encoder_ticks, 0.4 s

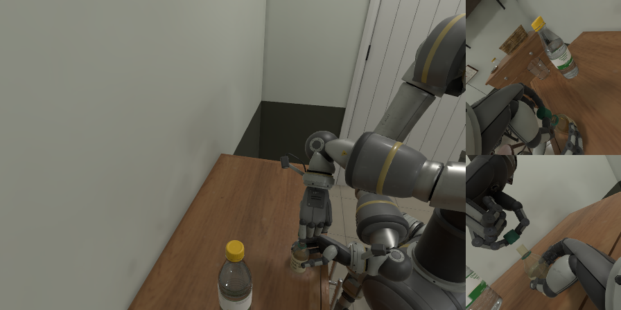R joints 30 9 -58 77 122 98 1, 584 -124 45, 97 -18 -18, -18 -98 4, 29, tips 13 17 104, 18 59 105, 4 59 105, -10 58 102, -22 52 91. L joints 78 -11 -87 63 35 -104 116, 585 -124 115, 1 0 -100, -71 -71 0, 7, tips 15 -25 90, 16 -52 92, 6 -38 53, -9 -35 48, -18 -35 43. Torso joints 259. Camera 922 158 581, -42 -74 -52, -87 49 -1
2395,2156,1391,2924,3431,3166,2062,29,13,17,104,18,59,105,4,59,105,-10,58,102,-22,52,91,2931,1925,1056,2766,2447,865,3367,7,15,-25,90,16,-52,92,6,-38,53,-9,-35,48,-18,-35,43,259

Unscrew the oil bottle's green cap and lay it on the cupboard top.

2393,2155,1391,2917,3434,3163,2067,15,16,68,73,17,27,90,4,42,97,-10,51,100,-22,51,91,2936,1923,1060,2764,2449,861,3363,0,17,-32,87,17,-43,87,6,-38,53,-9,-35,47,-18,-34,43,258
